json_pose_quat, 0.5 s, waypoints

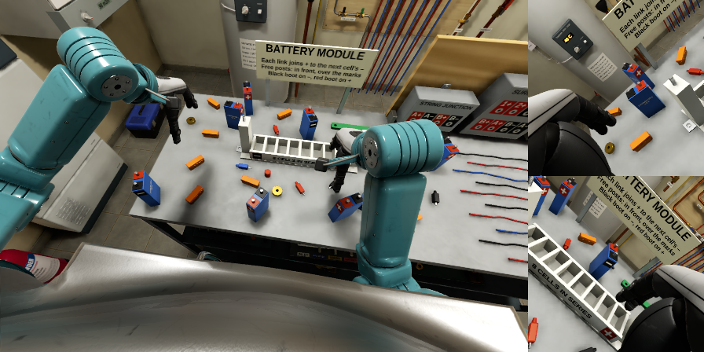R 392 -122 198, 0 0 -100, 100 0 0, 96, tips 15 -12 123, 21 106 124, 4 106 125. L 445 250 241, 0 0 -100, -100 0 0, 96, tips 15 12 123, 21 -106 124, 4 -106 125. Base. Camera 103 9 599, 51 7 -86, 14 -99 0
{"right": {"position": [0.392, -0.122, 0.198], "rotation": [0.000, -0.707, -0.707, 0.000], "gripper": 0.096, "thumb": [0.015, -0.012, 0.123], "index": [0.021, 0.106, 0.124], "middle": [0.004, 0.106, 0.125]}, "left": {"position": [0.445, 0.250, 0.241], "rotation": [0.000, 0.707, -0.707, 0.000], "gripper": 0.096, "thumb": [0.015, 0.012, 0.123], "index": [0.021, -0.106, 0.124], "middle": [0.004, -0.106, 0.125]}, "base": [0.000, 0.000, 0.000]}

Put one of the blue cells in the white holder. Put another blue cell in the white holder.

{"right": {"position": [0.391, -0.122, 0.147]}, "left": {"position": [0.445, 0.250, 0.190]}}
